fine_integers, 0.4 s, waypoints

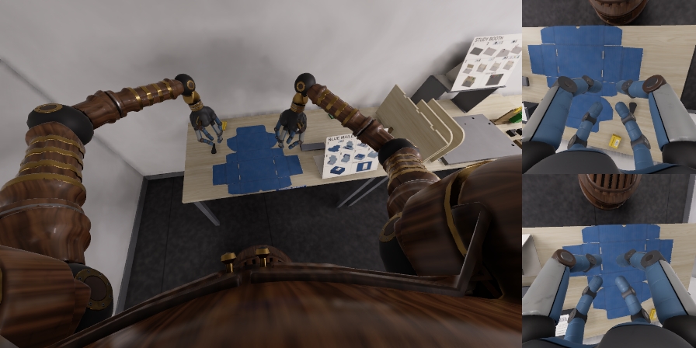R 650 -219 311, -22 21 -95, 72 69 -2, 42, tips 0 -30 179, 31 0 179, 0 31 179, -31 0 179. L 749 140 291, -22 -21 -95, -73 69 2, 41, tips 0 30 178, 30 0 179, 0 -30 179, -30 0 179. Base. Camera 105 -11 1002, 49 -7 -87, -15 -99 0
64996,-21873,31072,-11211,-26188,-1477,4167,0,-3050,17885,3079,1,17904,5,3078,17905,-3078,3,17905,74942,13967,29087,11285,-26127,1521,4113,0,3037,17837,3039,-1,17866,0,-3035,17866,-3013,1,17865,0,0,0

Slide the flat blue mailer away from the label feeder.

65058,-21829,21062,-11211,-26186,-1480,4148,0,-3030,17879,3117,1,17920,5,3116,17920,-3116,3,17920,74964,13935,19016,11284,-26126,1520,4144,0,3035,17841,3081,-1,17937,-1,-3078,17937,-3056,1,17935,-2,-26,-1
